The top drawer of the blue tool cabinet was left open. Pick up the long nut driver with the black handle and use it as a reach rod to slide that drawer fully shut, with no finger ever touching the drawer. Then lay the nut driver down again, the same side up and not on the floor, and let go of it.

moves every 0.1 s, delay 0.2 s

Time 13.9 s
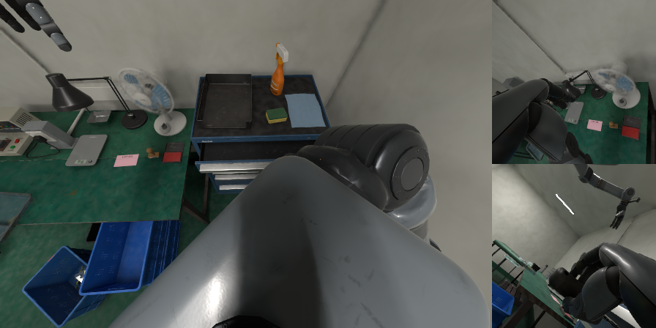C562 R520676297416554510446416496028t516530623i526574624m506575624r485571621e578596255 L410534337500600500574500433096t517513622i529394623m506393625r482393621e398504237

R499500530
R499500530
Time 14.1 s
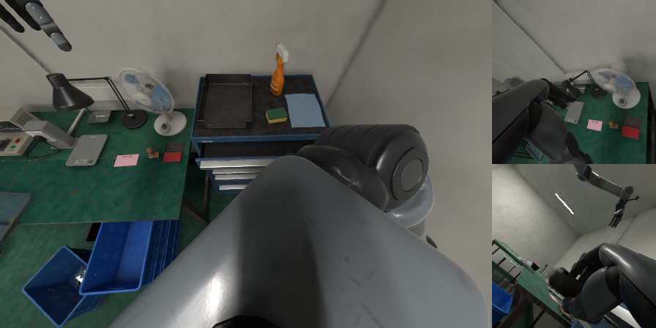C562 R520676303416554510446416496028t517530623i526574624m506575624r485571621e578598259 L410534337500600500574500433096t517513622i529394623m506393625r482393621e398504237

R499500528
R499499525
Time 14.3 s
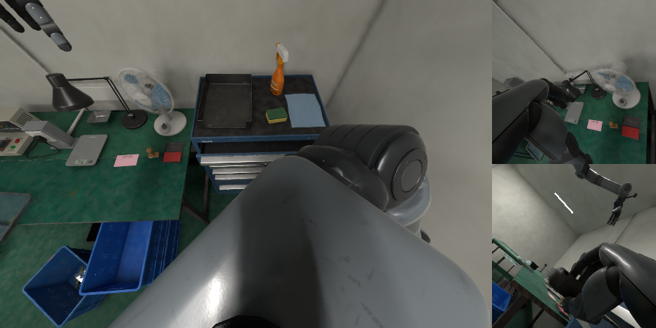C562 R520676307416554510446416496028t517530623i526574624m506575624r485571621e578599261 L410534337500600500574500433096t517513622i529394623m506393625r482393621e398504237

R499499523
R500500518
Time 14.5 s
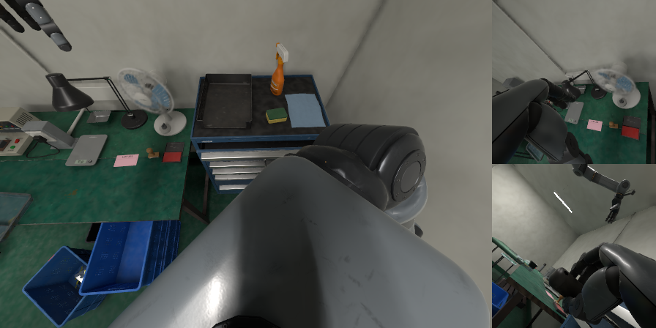C562 R520676313416554510446416496028t516530623i526574624m506575624r485571621e577600264 L410534337500600500574500433096t517513622i529394623m506393625r482393621e398504237

R500499513
R500499509
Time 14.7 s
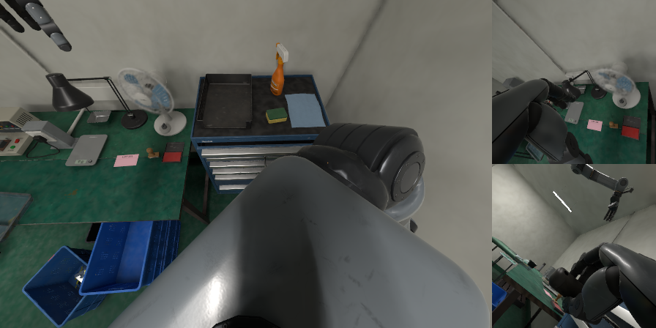C562 R519676318416554510446416496028t517530623i526574624m506575624r485571621e577601267 L410534337500600500574500433096t517513622i529394623m506393625r482393621e398504237

R500500508
R499500507
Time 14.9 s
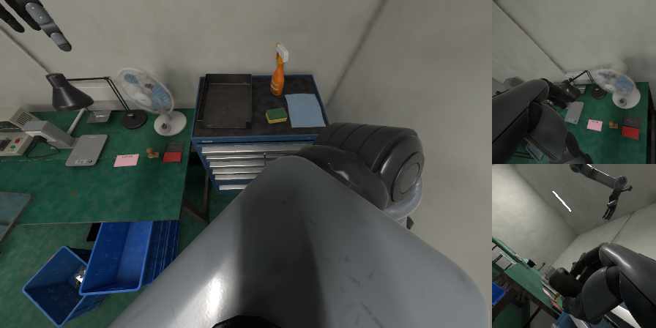C562 R519676320416554510446416496028t517530623i526574624m506575624r485571621e577602269 L410534337500600500574500433096t517513622i529394623m506393625r482393621e398504237

R499500506
R500500505i499484497m500490497
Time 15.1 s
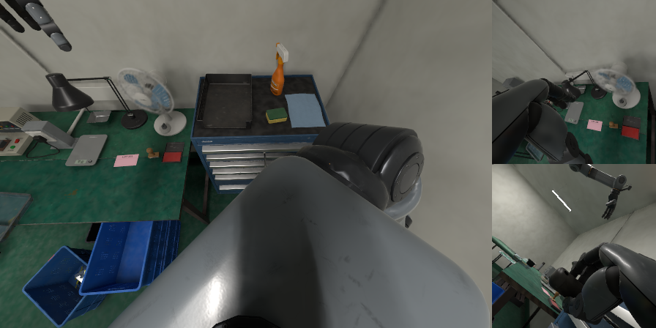C562 R519676322416554510446416496028t516530623i526574624m506575624r485571621e576602270 L410534337500600500574500433096t517513622i529394623m506393625r482393621e398504237

R500499505
R500499503
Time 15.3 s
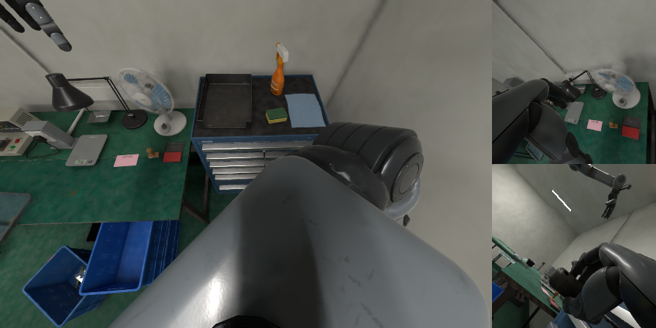C562 R519676323416554510446416496028t516530623i526574624m506575624r485571621e576603271 L410534337500600500574500433096t517513622i529394623m506393625r482393621e398504237

hold
hold
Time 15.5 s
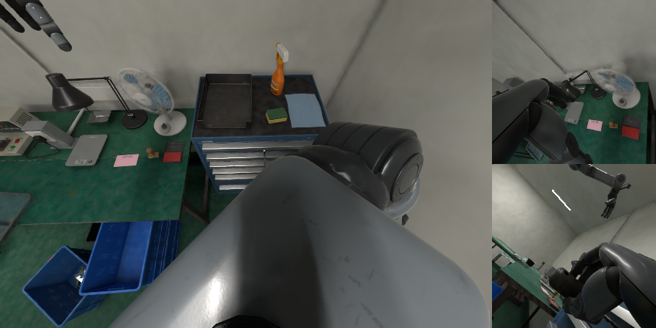C562 R519676324416554510446416496028t516530623i526575624m506575624r485571621e576603272 L410534337500600500574500433096t517513622i529394623m506393625r482393621e398504237

hold
R500500489
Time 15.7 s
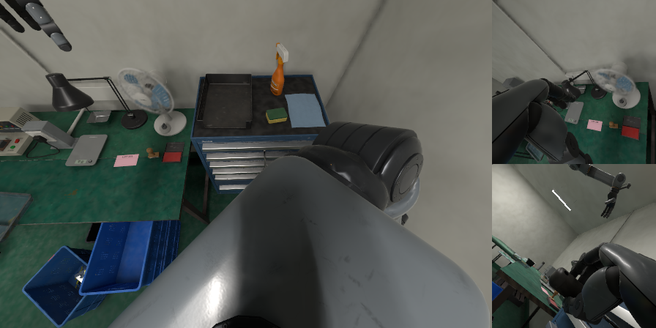C562 R519676325416554510445416496028t516530623i526575624m506575624r485571621e576603272 L410534337500600500574500433096t517513622i529394623m506393625r482393621e398504237

R501499476
R502495466
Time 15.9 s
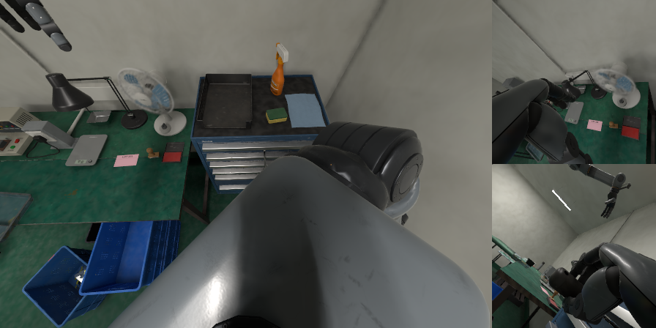C562 R519676324416554510446416496028t516530623i526575624m506575624r485571621e576603272 L410534337500600500574500433096t517513622i529394623m506393625r482393621e398504237

R502488463
R501471474
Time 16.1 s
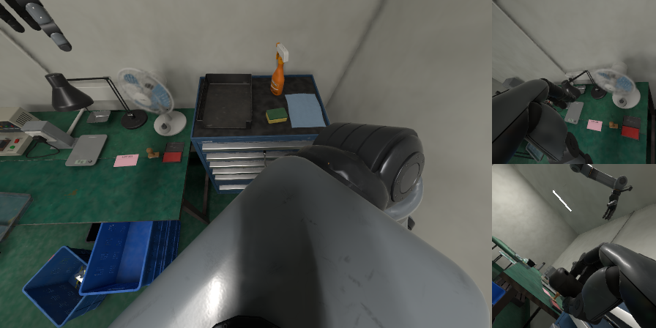C562 R519675318416554510445416496028t516530623i526575624m506575624r485571621e577601268 L410534337500600500574500433096t517513622i529394623m506393625r482393621e398504237

R500454490e515473470
R500447499
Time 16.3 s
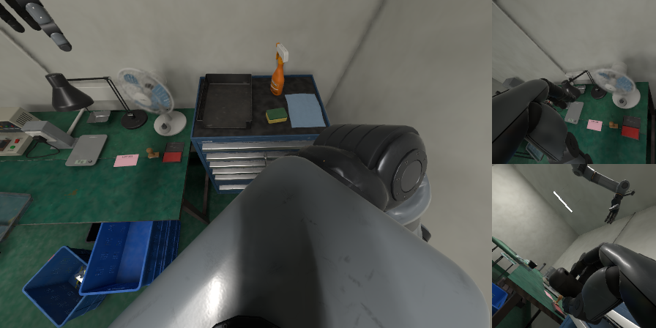C562 R520672310417554511445416497028t516530623i526575624m506575624r485571621e579598262 L410534337500600500574500433096t517513622i529394623m506393625r482393621e398504237

R500446502
R499447509501500498500
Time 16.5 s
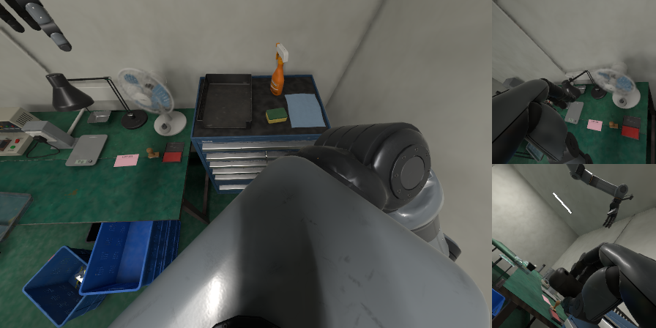C562 R520661309417554511445416497028t516530623i526575624m506575624r485571621e583592255 L410534337500600500574500433096t517513622i529394623m506393625r482393621e398504237

R499450517501500496500
R499461531500500492500
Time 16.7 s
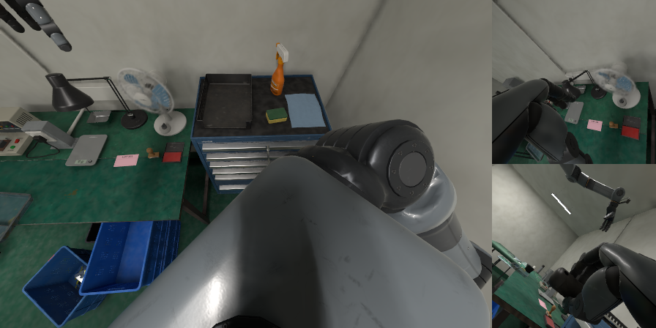C562 R520649310417555511444417497028t516530623i526575624m506575624r485571621e586585250 L410534337500600500574500433096t517513622i529394623m506393625r482393621e398504237

R499472544500500489500
R498484552500500487500
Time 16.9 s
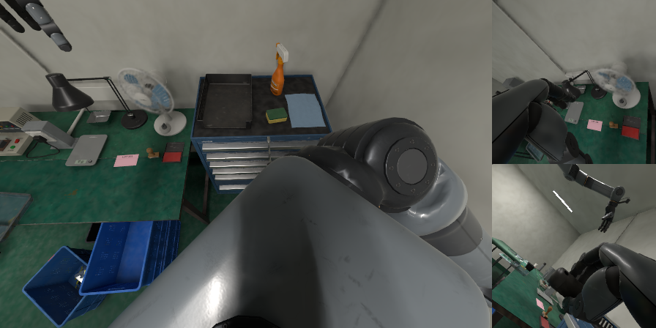C562 R520639315420559511440420496028t516530623i526575624m506575624r485571621e590578249 L410534337500600500574500433096t517513622i529394623m506393625r482393621e398504237

R498493555500500486500
R498496555501500485500
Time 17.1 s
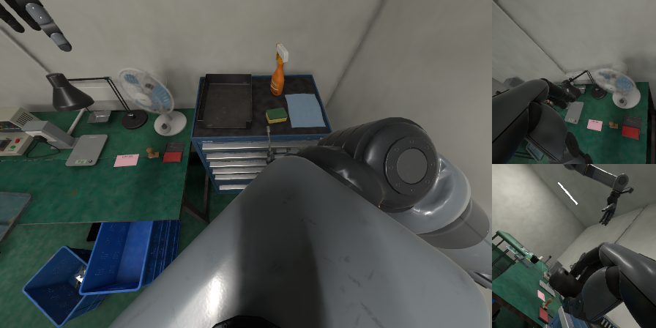C562 R520634325426567510433426496028t516530623i526575624m506575624r485571621e593575253 L410534337500600500574500433096t517513622i529394623m506393625r482393621e398504237

R498496555501500484500
R498496555501500484500
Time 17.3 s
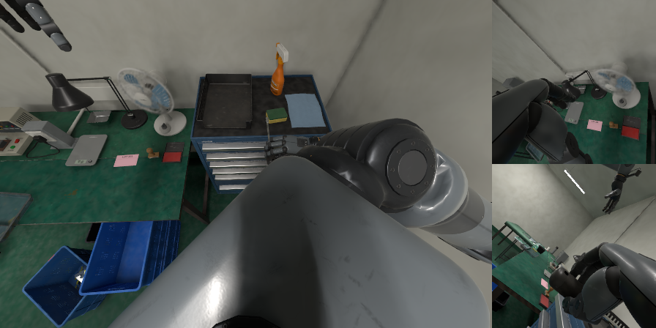C562 R519633337434575509425434496028t516530623i526575624m506575624r485571621e597575262 L410534337500600500574500433096t517513622i529394623m506393625r482393621e398504237

R498497554501501485500e502491552
R498497554501501485500e497490553
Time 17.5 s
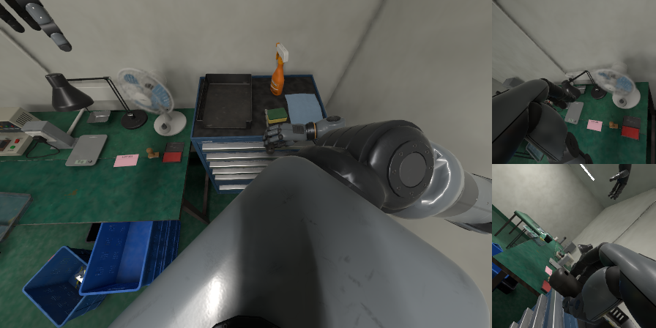C562 R519633349444582509417444496028t516530623i526575624m506575624r485571621e599573274 L410534337500600500574500433096t517513622i529394623m506393625r482393621e398504237

R498497554500500485500
R497498553500500485500
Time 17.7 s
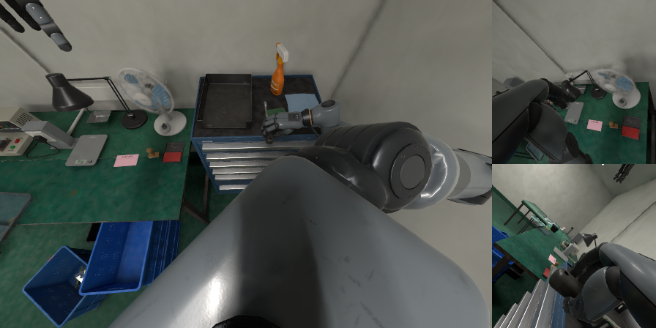C562 R519633361454588510411454496028t516530623i526574624m506575624r485571621e599571286 L410534337500600500574500433096t517513622i529394623m506393625r482393621e398504237

R496501550501500485500
R495511538501500489500
